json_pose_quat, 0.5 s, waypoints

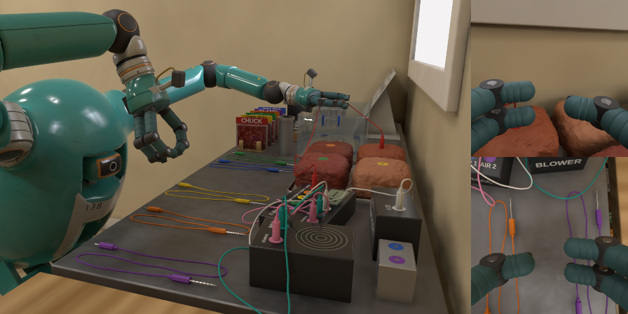R 473 -205 171, 43 -2 -90, 1 -100 2, 22, tips 0 -20 130, 12 19 131, -12 19 131. L 707 339 208, 95 -31 -8, -30 -95 4, 22, tips 0 20 130, 12 -19 131, -12 -19 131. Base. Camera 803 -780 346, -34 90 -26, 94 35 -1
{"right": {"position": [0.473, -0.205, 0.171], "rotation": [0.010, 0.975, 0.005, 0.220], "gripper": 0.022, "thumb": [0.000, -0.020, 0.130], "index": [0.012, 0.019, 0.131], "middle": [-0.012, 0.019, 0.131]}, "left": {"position": [0.707, 0.339, 0.208], "rotation": [0.118, 0.727, -0.101, 0.669], "gripper": 0.022, "thumb": [0.000, 0.020, 0.130], "index": [0.012, -0.019, 0.131], "middle": [-0.012, -0.019, 0.131]}, "base": [0.000, 0.000, 0.000]}

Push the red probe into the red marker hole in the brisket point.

{"right": {"position": [0.424, -0.159, 0.131], "rotation": [0.015, 0.994, 0.008, 0.111], "gripper": 0.023, "thumb": [0.000, -0.021, 0.130], "index": [0.012, 0.018, 0.130]}, "left": {"position": [0.679, 0.329, 0.248], "rotation": [0.219, 0.737, -0.204, 0.606], "gripper": 0.023, "thumb": [0.000, 0.021, 0.129], "index": [0.012, -0.020, 0.131]}, "base": [-0.001, 0.000, 0.000]}
